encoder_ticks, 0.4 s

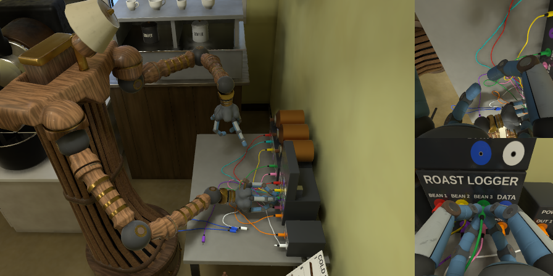R joints 35 60 -108 95 -34 -50 -124, 866 13 106, 94 31 -12, 14 -70 -70, 8, tips 0 -18 179, 13 0 179, 1 10 178, -14 1 178. L joints 64 86 -85 124 88 -93 -71, 574 283 221, 5 -4 -100, 64 77 0, 24, tips 0 22 163, 146 0 157, 0 -22 163, -146 0 158. Torso joints 351. Base. Camera 950 -1029 1328, -27 72 -64, 95 31 -5
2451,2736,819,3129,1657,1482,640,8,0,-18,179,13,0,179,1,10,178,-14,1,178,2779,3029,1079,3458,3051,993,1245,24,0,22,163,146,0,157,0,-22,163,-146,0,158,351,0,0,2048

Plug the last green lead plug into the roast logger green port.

2443,2735,822,3114,1654,1488,645,0,0,-4,171,-8,0,166,0,-9,166,6,0,166,2779,3029,1078,3456,3051,993,1244,24,0,22,163,146,0,157,0,-21,164,-146,0,158,351,0,0,2048
